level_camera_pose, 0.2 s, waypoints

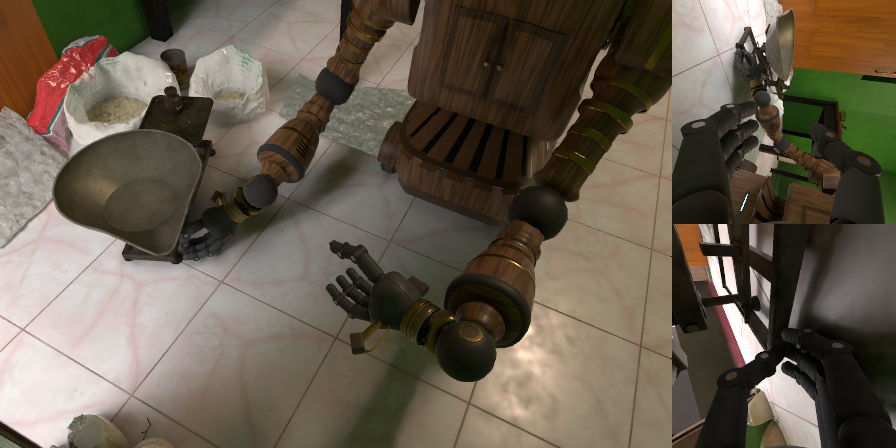R -322 937 684, -78 56 -29, 53 83 18, 0, tips 0 -8 144, 23 7 145, 0 5 148, -23 2 146. L 32 636 433, -68 22 70, -16 -98 15, 59, tips 0 39 145, 23 -38 146, 0 -37 147, -23 -38 146. Camera 967, 3 77 63, 100 -4 0
R420734421422556471553583518000t500500500i500500500m500500500r500500500 L508659358432522570484402515059t500500500i500500500m500500500r500500500

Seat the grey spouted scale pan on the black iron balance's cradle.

R412734420421555474552584517000t500504498i500496501m500494498 L508659358432522570484402515060m500499500
